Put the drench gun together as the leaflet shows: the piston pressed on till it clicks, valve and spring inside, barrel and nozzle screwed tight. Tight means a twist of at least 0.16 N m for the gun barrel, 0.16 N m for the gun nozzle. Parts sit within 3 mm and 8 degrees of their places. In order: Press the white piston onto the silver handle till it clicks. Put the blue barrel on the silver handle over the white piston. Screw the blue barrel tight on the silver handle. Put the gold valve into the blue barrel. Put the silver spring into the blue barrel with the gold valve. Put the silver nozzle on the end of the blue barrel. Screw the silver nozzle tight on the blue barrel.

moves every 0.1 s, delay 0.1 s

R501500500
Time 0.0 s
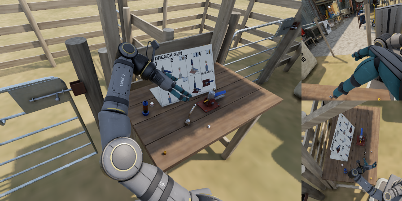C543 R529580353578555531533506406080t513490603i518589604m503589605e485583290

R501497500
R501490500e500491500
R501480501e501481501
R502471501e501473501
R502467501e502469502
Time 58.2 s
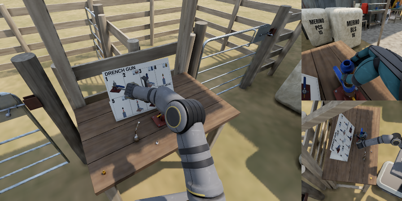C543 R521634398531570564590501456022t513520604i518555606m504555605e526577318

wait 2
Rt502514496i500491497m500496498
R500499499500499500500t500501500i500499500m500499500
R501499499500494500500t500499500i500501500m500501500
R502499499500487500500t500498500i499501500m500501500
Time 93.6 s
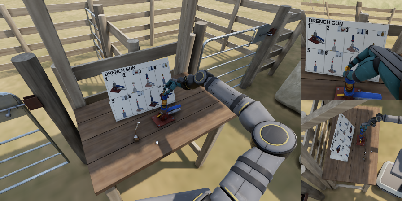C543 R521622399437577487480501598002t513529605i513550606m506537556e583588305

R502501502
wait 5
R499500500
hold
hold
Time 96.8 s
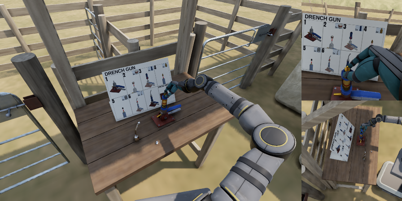C543 R522626399437577489481498598005t513527605i513552606m506537556e584590305

R508494500t500492500i499508500m500500502
R516491497t500493500
R525496486500500501500t500495500i500505500
R528507473500500502500m500500502
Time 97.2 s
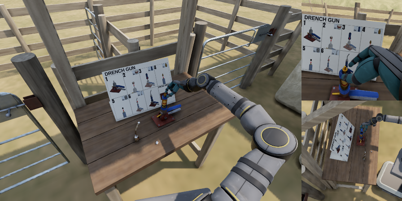C543 R525625398437577489481498598015t513520605i512559606m506537558e585589303

R522522459499501503500e528507461
R512534451499502503500m500500502e528509456
R501543448499502503500m500500502
R493548449499502503500
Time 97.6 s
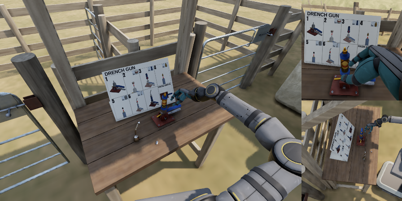C543 R531633385434575490483498599016t513519605i513560606m506537560e594591291

R487552452498502504500m500500502
R484555455498502504500
R482556459498502504500
R481554462
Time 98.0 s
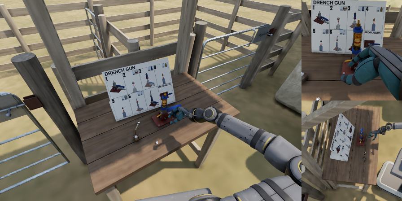C543 R527650370431572491486499599016t512519605i513560606m506537562e598595282

R481549466499501503500
R483543471499501502500
R485535478
R487528485
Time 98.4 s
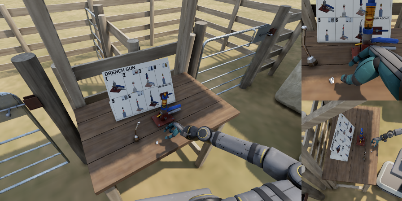C543 R521665360429570491487499599016t512519605i513560606m506537562e600599281

R491517492
R495509497
hold
hold
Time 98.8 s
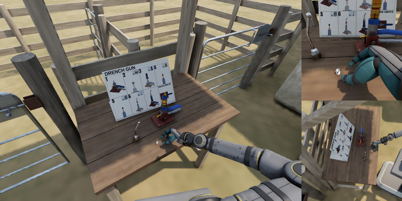C543 R519669358429570491487500599016t512519605i513560606m506537562e599600283

hold
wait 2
R494503500
R489506499
R484508498499500500500
